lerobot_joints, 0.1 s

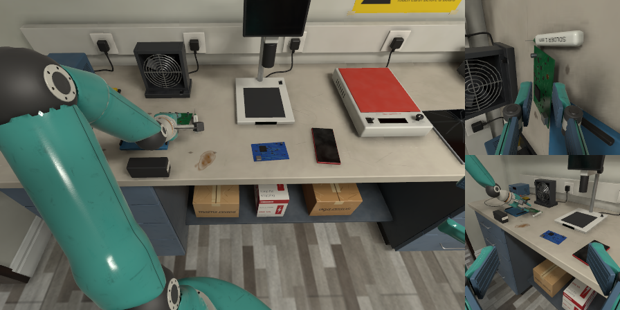R joints 9 30 95 65 84 55, 505 -77 230, -1 100 -7, 100 1 1, 96. L joints 48 8 131 3 -28 72, 397 573 53, 60 54 -59, -44 -39 -81, 24. Torso joints 501. Camera 115 52 592, 45 43 -78, 69 -72 0
{"right_j1.pos": 8.7, "right_j2.pos": 30.0, "right_j3.pos": 94.8, "right_j4.pos": 65.0, "right_j5.pos": 83.6, "right_j6.pos": 54.5, "right_grip.pos": 100, "left_j1.pos": 48.1, "left_j2.pos": 7.8, "left_j3.pos": 131.4, "left_j4.pos": 3.1, "left_j5.pos": -27.5, "left_j6.pos": 71.9, "left_grip.pos": 25, "t1.pos": 501.1}

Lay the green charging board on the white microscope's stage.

{"right_j1.pos": 8.7, "right_j2.pos": 30.0, "right_j3.pos": 94.8, "right_j4.pos": 65.0, "right_j5.pos": 83.7, "right_j6.pos": 54.5, "right_grip.pos": 100, "left_j1.pos": 48.6, "left_j2.pos": 10.5, "left_j3.pos": 130.8, "left_j4.pos": 2.0, "left_j5.pos": -29.4, "left_j6.pos": 72.7, "left_grip.pos": 25, "t1.pos": 501.1}
